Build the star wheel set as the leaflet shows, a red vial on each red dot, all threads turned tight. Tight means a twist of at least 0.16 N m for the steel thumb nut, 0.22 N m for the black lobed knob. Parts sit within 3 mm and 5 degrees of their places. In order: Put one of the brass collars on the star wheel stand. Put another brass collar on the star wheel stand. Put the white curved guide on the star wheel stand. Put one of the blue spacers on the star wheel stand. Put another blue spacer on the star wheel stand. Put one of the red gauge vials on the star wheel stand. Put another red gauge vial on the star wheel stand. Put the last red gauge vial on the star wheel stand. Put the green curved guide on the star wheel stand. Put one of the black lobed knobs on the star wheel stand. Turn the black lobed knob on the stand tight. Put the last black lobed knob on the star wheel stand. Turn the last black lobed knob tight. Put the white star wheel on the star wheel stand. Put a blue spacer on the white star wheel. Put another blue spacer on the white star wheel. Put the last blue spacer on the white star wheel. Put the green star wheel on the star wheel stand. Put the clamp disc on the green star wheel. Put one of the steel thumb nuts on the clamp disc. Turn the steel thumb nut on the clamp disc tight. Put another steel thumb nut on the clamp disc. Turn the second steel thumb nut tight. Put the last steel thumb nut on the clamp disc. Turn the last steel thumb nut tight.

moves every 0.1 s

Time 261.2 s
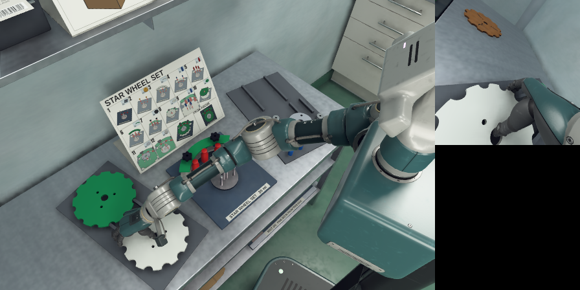C554 R437754340496600501402496480085t515498626i525598626m506598625r491540563l479539557e533685386

Rm500476498r500500497
Ri498474501l500500498
Rr500500497l500500498
hold
Rt501545497r499501497l500501498
R501498499
R501494499
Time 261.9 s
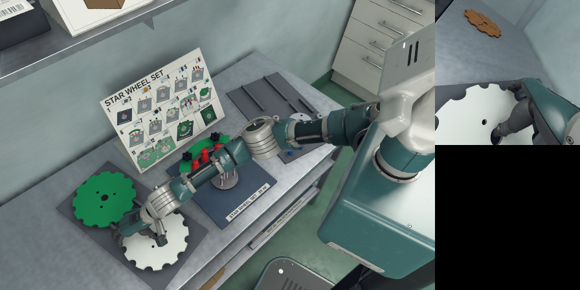C554 R437754339496600501402496480085t515498625i525598626m506598625r490541557l479541552e533685386

R500490500r500501499l500501499
R501482501
R504475502
R510467508r500502499l500501499
R518465517e510487533
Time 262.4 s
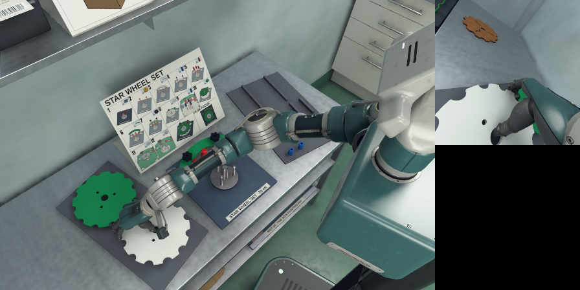C554 R440742342495600501402495480085t515498625i525598626m506598625r490543556l478542551e534683393

R526468526e517487540
R532474531e523490541
R536481533e529492541
R537485534e532492539
R537488535e534491536
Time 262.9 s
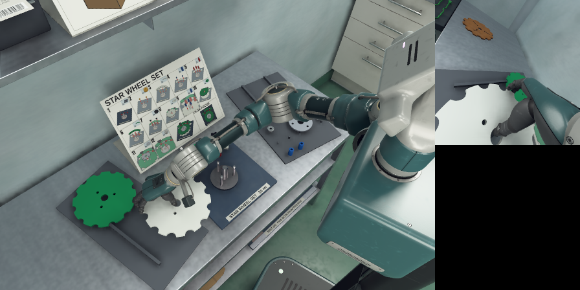C554 R457732359495600501402495480085t515498625i525598626m506598625r490543556l478542551e548678414

R536491536e536490533
R537494536e538489530
R537495535e540489528
R537496535500499499500e541488525
R537498535e542486523
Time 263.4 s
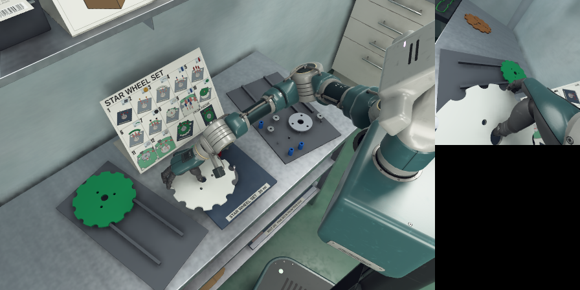C554 R476729379495600501402495479085t515498625i525598626m506598625r490543556l478542551e569673430

R536498534e541484520
R534499532e539485516
R529501527e533487511
R522505520e525490507
R514507513
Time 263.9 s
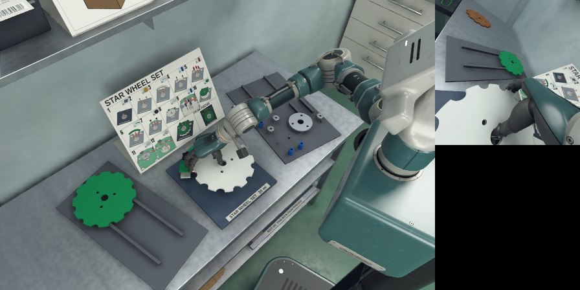C554 R491731394495600501402495479085t515498625i525598626m506598625r490543556l478542551e589667437

R507508506
R502506501501500498500t503544497
hold
R500499498
hold
hold
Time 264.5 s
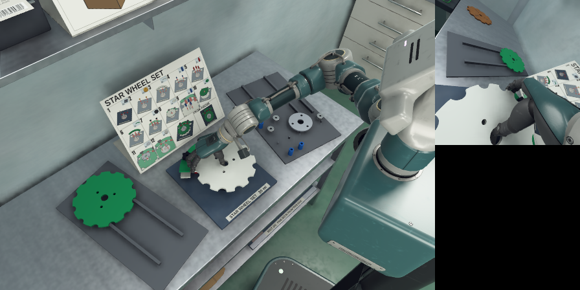C554 R492733395496600501402496479085t516498625i525598626m506598625r490543556l478542551e590667437

R501501499
R501504499499500499500
R501506498
R500506498
R500504498
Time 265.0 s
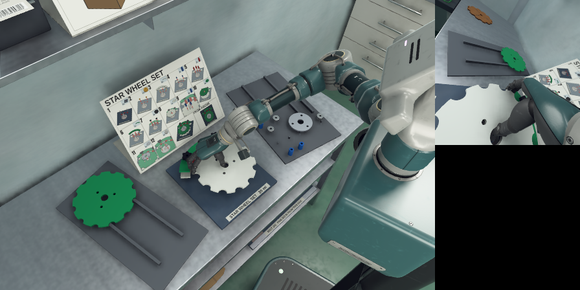C554 R492736395496600500402496479085t516498625i525598626m506598625r490543556l478542551e590668437

R501502499
hold
R501500499
Rt501544498i497474501
hold
R500501499500500500500t500533500i498481501m500482499
Rt500511501i500494501m500494500
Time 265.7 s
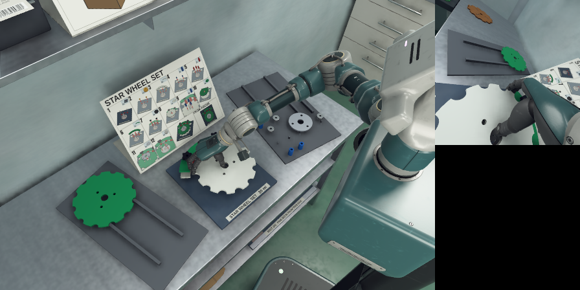C554 R492737395496600500402497479085t516497625i524597626m506597625r490543556l478542551e590668437

Rt500501500i501501500m500501500
Rt500499500i500502500m500502500
Rt500499500i500502500m500502500
R501500498t500498500i500502500m500502500
hold
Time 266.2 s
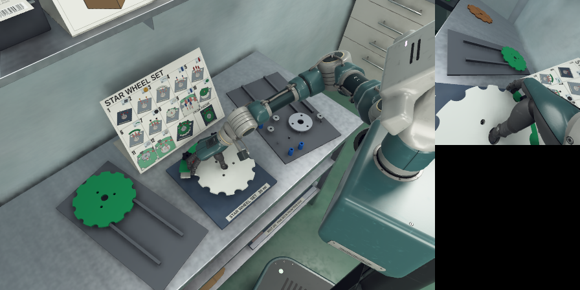C554 R492737395497600500402497479092t515495625i524601625m506601625r490543556l478542551e590668437

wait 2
Rt500499499
R501499499t500500499i499497500m500498500r500497510l501497509
R501493499t500506501i499495501m500496500l501497508
R502486500500502501500t500517503i499490502m500490501r500499505l501498504
R507484505500507501500t500499500i500501500m500499500r500500502l500500502
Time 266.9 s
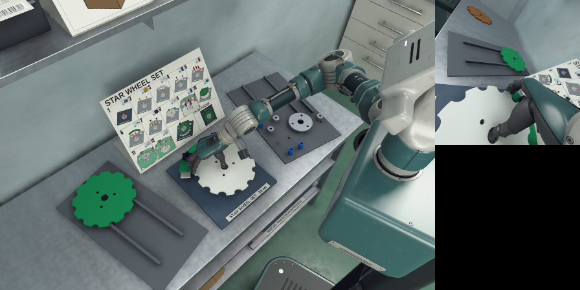C554 R492734395496600500402496480081t515500626i524596626m506597626r490540564l479539558e591667437

R513488509501513500500i500503499m500503500r500500502
R518492512501516499500r500500502
R519495513500517499500m500502500
R519498514500517499500
R519499514501517499500
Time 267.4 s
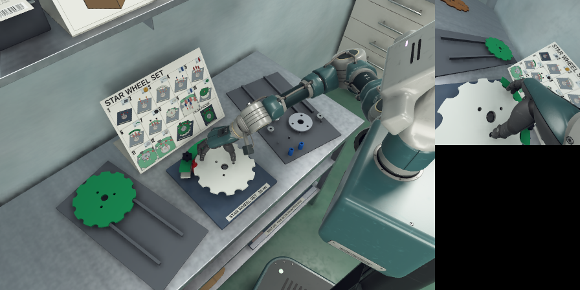C554 R501731402497600501400497508090t515495625i524599625m506599626r490540566l478539559e601667438

R519499513501518499500
R519499513500518499500
R519499513500517500500
R520500514501517499500
R520501514501517499500e512493501
